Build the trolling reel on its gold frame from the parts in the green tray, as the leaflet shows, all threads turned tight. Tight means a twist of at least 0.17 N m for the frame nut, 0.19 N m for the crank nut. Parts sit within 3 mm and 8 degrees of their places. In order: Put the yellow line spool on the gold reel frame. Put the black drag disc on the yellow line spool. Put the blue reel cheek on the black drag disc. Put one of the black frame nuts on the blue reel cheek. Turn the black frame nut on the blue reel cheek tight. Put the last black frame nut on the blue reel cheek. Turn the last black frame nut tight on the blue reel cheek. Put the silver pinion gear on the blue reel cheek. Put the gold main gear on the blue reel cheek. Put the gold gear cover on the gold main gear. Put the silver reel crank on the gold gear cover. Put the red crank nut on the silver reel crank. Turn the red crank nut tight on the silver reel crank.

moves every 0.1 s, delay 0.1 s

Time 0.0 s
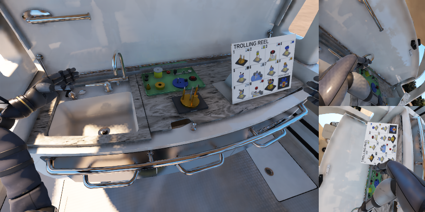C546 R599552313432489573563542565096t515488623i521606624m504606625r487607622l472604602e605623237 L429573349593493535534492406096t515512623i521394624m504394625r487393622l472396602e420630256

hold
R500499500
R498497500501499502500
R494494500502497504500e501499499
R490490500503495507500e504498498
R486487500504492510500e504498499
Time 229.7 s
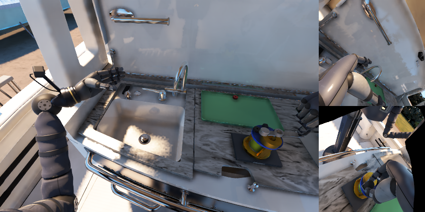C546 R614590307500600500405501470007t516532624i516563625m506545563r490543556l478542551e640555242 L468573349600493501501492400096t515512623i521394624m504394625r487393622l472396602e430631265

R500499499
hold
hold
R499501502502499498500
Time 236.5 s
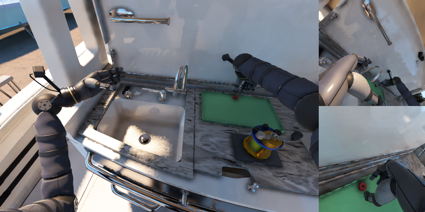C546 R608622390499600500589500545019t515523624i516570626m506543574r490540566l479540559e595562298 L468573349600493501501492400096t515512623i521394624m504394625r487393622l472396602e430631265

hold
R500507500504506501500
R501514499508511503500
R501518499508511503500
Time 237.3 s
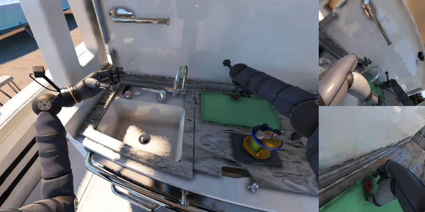C546 R609632390497599513596499529019t515523624i516570626m506543574r490540566l479540559e594568297 L468573349600493501501492400096t515512623i521394624m504394625r487393622l472396602e430631265

hold
hold
Rt500503500i499496500
Rt500504500i499495500
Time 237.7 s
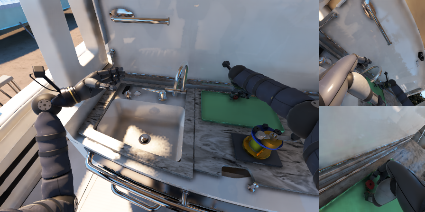C546 R608632390497599513596499529019t515523624i516570626m506543574r490540566l479540559e594568297 L468573349600493501501492400096t515512623i521394624m504394625r487393622l472396602e430631265

Rt500504500i500495500
Rt500504500i501494500
Rt500503500i501494500
Rt500501500i500497499
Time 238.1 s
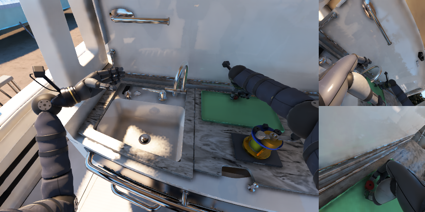C546 R608632390497599513596499529012t515527624i515565626m506543574r490540566l479540559e594568297 L468573349600493501501492400096t515512623i521394624m504394625r487393622l472396602e430631265

Rt500505499i500494498m500500499r500500499
Rt501510498i501491497m500500497r500500497l500500497
Rt501512497i502490497
R500500500t501513497i502489497m500500497r500500497
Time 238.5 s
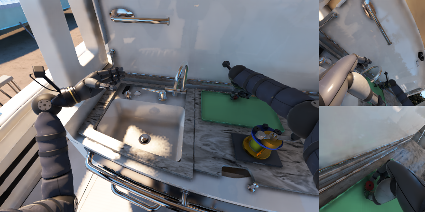C546 R608632390497599513596499529011t515527624i515563625m507543573r490540565l479540558e594568297 L468573349600493501501492400096t515512623i521394624m504394625r487393622l472396602e430631265

Rt501509498i501492498m500500497r500500497l501501498
Rt501508498m500500497l501501498
Rm500500497r500500497l500501498
R500499500m500500497r500500497l500500498
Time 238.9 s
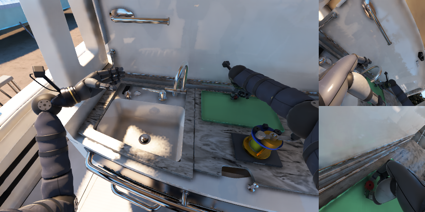C546 R608632390497599513596499529011t515528624i515563626m507543569r490540561l479540555e594568297 L468573349600493501501492400096t515512623i521394624m504394625r487393622l472396602e430631265

R500493500
R500484500m500500497r500501498l500501498
R500473497501497500500
R500463494501492500500e527477489
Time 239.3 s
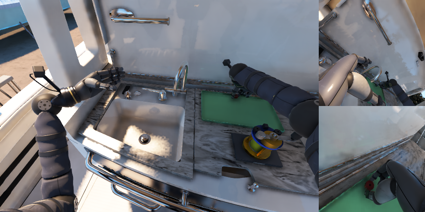C546 R608629390497599513596499529011t515528624i515563626m507544566r490540558l479541553e595566297 L468573349600493501501492400096t515512623i521394624m504394625r487393622l472396602e430631265

R500460486500484500500t501509498i501491498m500501499r499501499l500500499e539473478
R498463478499476501500t501510498i501490497m500501499
R498471473499471501500t501511497i502488496r499501499
R497479471500470500500m500501499r500502499
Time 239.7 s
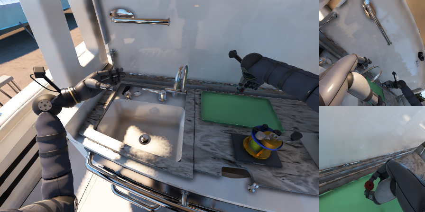C546 R608613385494599513587499550011t515528624i515563626m507544564r490541557l478542551e612557288 L468574349600493501500492400096t515512623i521394624m504394625r487393622l472396602e430631265

R497484470500470500500
R496487469499470501500t501512497
R496489468499470501500i501489497e526496462
R496490468500469500500e522496464
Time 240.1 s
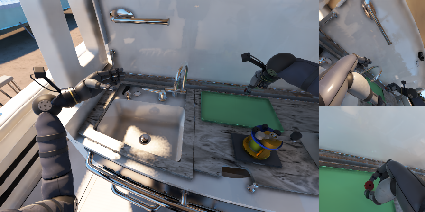C546 R606606371490599508556499583011t515528624i516562625m507545563r490543556l478541551e628554271 L468574349600493501500492400096t515512623i521394624m504394625r487393622l472396602e430631265

R497491468500469500500e519500465
R497491468500470501500e516502466
R496491467500470501500e512500471
R496491468500470501500
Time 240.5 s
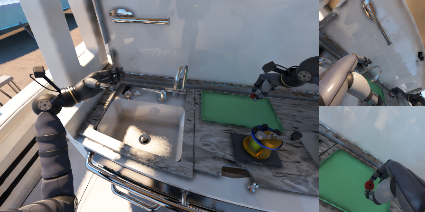C546 R604600355487599502507499600011t515528624i515563625m507545563r490543556l478541551e637553252 L468573349600493501500492400096t515512623i521394624m504394625r487393622l472396602e430631265

R496491468499470501500
R496491468499470500500
R497492468500469500500
R497492468500469501500
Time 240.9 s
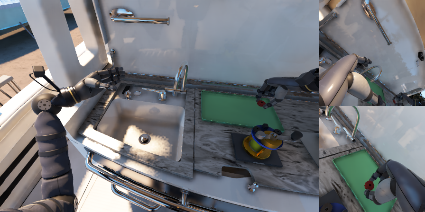C546 R602597342488599497468499595011t515528624i515563625m507545563r490543556l478541551e640553245 L468573349600493501500492400096t515512623i521394624m504394625r487393622l472396602e430631265

R496491468499470501500
R496491467499470500500
R495493464499472500500
R495495462499475501500
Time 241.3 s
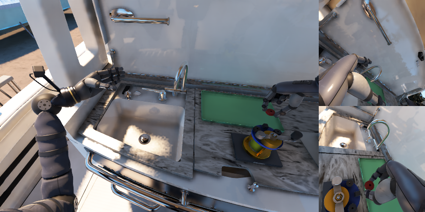C546 R601592325491599492425499566011t515528624i515563625m507545563r490543556l478541551e641554238 L468573349600493501500492400096t515512623i521394624m504394625r487393622l472396602e430631265

R496500465499481501500
R497506471499489500500
R498509483499495500500
R499510493500498501500
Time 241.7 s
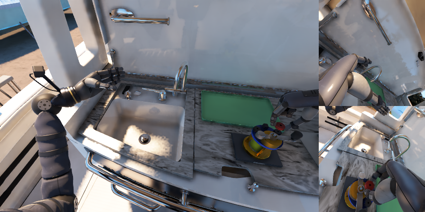C546 R599593312493599489412499548011t515528624i515563625m507545563r490543556l478541551e642555232 L468573349600493501500492400096t515512623i521394624m504394625r487393622l472396602e430631265

hold
R500502500
hold
hold
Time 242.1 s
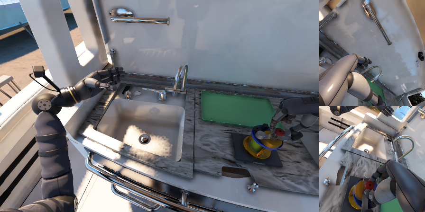C546 R599595310493599489411498546011t515528624i515563625m507545563r490543556l478541551e642555230 L468573349600493501501492400096t515512623i521394624m504394625r487393622l472396602e430631265

R500504501499500499500t503512497i502489497
R500508503
R500508502
R500506501
R500504500
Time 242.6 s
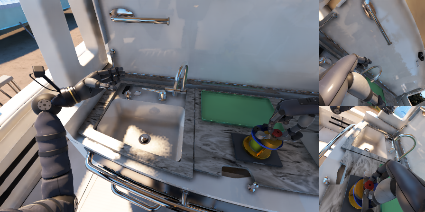C546 R599598311494599488411500546011t516528624i516563626m507545563r490543556l478541551e642555231 L468573349600493501501492400096t515512623i521394624m504394625r487393622l472396602e430631265

hold
hold
hold
R500500499500506500500t500514496i501487496
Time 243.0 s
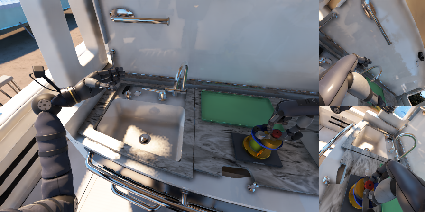C546 R599599311494599489411500546011t516528624i516563626m507545563r490543556l478541551e642556232 L468573349600493501501492400096t515512623i521394624m504394625r487393622l472396602e430631265

R500500499500515500500t500515496i502486496
R500501499500525500500
R501501499500534500500t502515496
R501501499500539500500t503515496
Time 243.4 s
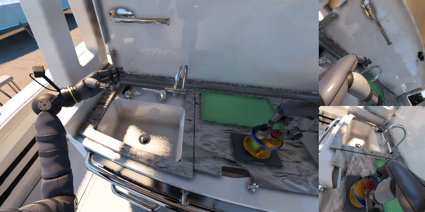C546 R599599311490599491433500575010t514529624i516562626m507545563r490543556l478541551e643555223 L468573349600493501500492400096t515512623i521394624m504394625r487393622l472396602e430631265

R501501499500542500500t504514496
R501501499500542500500 L500500500
R501500499500541500500
R500501498500541500500
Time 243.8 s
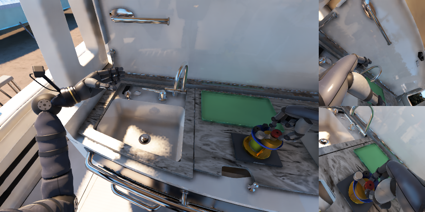C546 R599599311486599499490500600010t514529624i516563626m507545563r490543556l478541551e642554214 L468573349600493501500492400096t515512623i521394624m504394625r487393622l472396602e430631265

R500501498500543500500
R500501498500544500500
R500501498500546500500
R500501498499550500500e500500550 Le501500500
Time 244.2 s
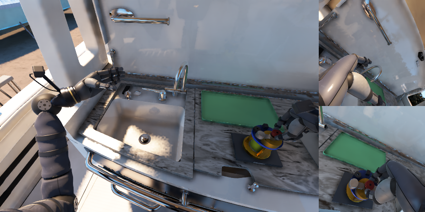C546 R599599310487599508554500584010t515529624i516563626m507545563r490543556l478541551e643555221 L468573349600493501501492400096t515512623i521394624m504394625r487393622l472396602e430631265

R499500499499553499500
R499500499499553499500
R499500499499548499500e487498560
R499500499499539499500e486483546 Le501499498
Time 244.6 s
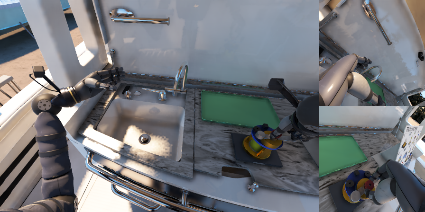C546 R599600309496599515598501522010t515529624i516563626m507545563r490543556l478541551e639555247 L468574349600493501501492400096t515512623i521394624m504394625r487393622l472396602e430631265

R499500499499531499500t502510498i501490497e487472533
R500500499499521500500t501503499i500497499e490477520
R500500500498510500500t500499500i500501500e495485509
R500500500498496500500t500498500i500502500e498486499
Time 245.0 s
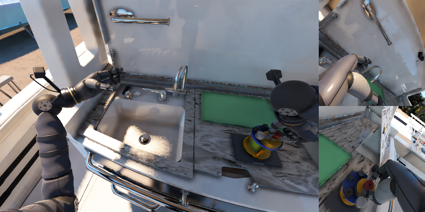C546 R599600309501599515600501490012t515528624i515563626m507545563r490543556l478541551e636547255 L468574349600493501501492400096t515512623i521394624m504394625r487393622l472396602e431631265

R500500501498482499500t500497500i500503500
R501499501497466499500t500496500i500504500
R501500501494455499500t500498500e514506462
R500500501494450497500t500501500i500503500m500499502r500499502l500499501
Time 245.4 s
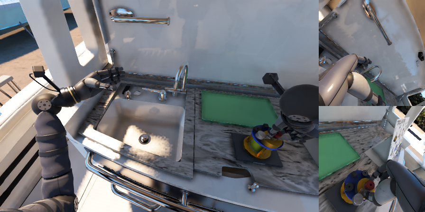C546 R599599310497599510596500527017t515524624i515568626m507545563r490543556l478541551e638544250 L468573349600493501500492400096t515512623i521394624m504394625r487393622l472396602e430631265

R499499501495449496500t500501500m500499506r500498504l500499503
R500499501497449496500m500498507r500497505
R500499501498450497500t500499500i500500499m499499507r500499506l501499505
R500499500500452499500m499500506
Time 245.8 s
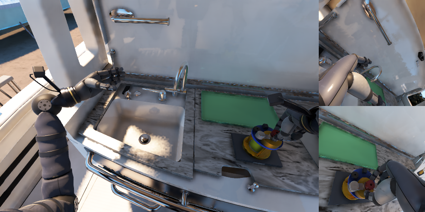C546 R599600310499600500550500586017t515525624i515570626m507543569r490540560l478540554e642550231 L468573349600493501500492400096t515512623i521394624m504394625r487393622l472396602e430631265

R500500500501453500500m500500502r500500504l500500503
R500500500501455500500m500500502l500500502
R500500500501457500500r500500502l500500502
R500499501500458501500r500500501
